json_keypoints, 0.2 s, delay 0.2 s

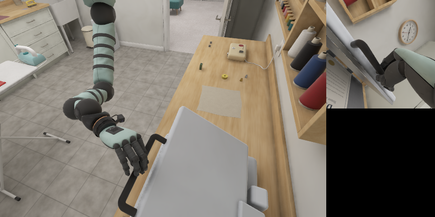R 43 730 1169, -12 76 -63, -54 48 69, 4, tips 14 37 123, 21 53 124, 5 60 125, -12 60 121, -29 53 109. Base. Camera 44 938 1592, -23 -66 -72, -93 36 -4
{"arm": {"points": [57.4, 637.8, 1244.9, 49.2, 723.8, 1160.7, 36.0, 735.3, 1177.2], "thumb": [14.2, 37.3, 123.0], "index": [21.0, 53.0, 124.4], "middle": [5.0, 59.7, 125.0], "ring": [-12.0, 60.5, 121.1], "little": [-29.4, 53.2, 109.0]}, "base": [0.0, 0.0, 0.000]}

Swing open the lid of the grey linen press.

{"arm": {"points": [13.7, 675.5, 1333.7, 15.2, 752.9, 1241.4, 2.7, 763.8, 1252.6], "thumb": [20.2, 69.2, 107.1], "index": [20.0, 37.1, 117.0], "middle": [5.0, 49.4, 120.2], "ring": [-12.0, 55.2, 119.3], "little": [-29.5, 53.8, 109.7]}, "base": [0.1, -0.1, 0.000]}
